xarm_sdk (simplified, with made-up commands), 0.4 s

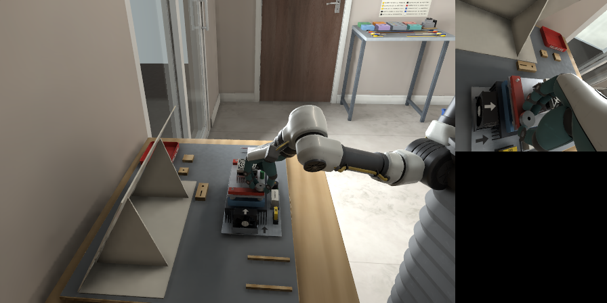R 505 -253 953, 0 0 -100, 62 -78 0, 23, tips 15 28 124, 23 66 126, 6 66 125, -10 40 66, -21 38 59. Base. Camera 703 396 1466, -15 -84 -52, -98 19 -2
arm.set_servo_cartesian([505.5, -252.6, 953.3, -179.8, 0.0, 38.3])
arm.set_gripper_position(205)
arm.move_thumb(15.3, 27.7, 124.4)
arm.move_index(23.4, 65.8, 125.5)
arm.move_middle(6.4, 66.0, 125.4)
arm.move_ring(-9.5, 40.3, 65.9)
arm.move_little(-21.2, 38.2, 58.9)
base.move(0.0, 0.0, 0.0)

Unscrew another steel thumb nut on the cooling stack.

arm.set_servo_cartesian([505.2, -251.3, 952.7, -179.7, 0.0, 40.0])
arm.set_gripper_position(22)
arm.move_thumb(15.3, 32.7, 124.4)
arm.move_index(23.4, 60.2, 125.6)
arm.move_middle(6.5, 61.0, 125.4)
arm.move_ring(-9.5, 40.6, 65.8)
arm.move_little(-21.3, 39.2, 59.6)
base.move(0.1, 0.0, 0.0)
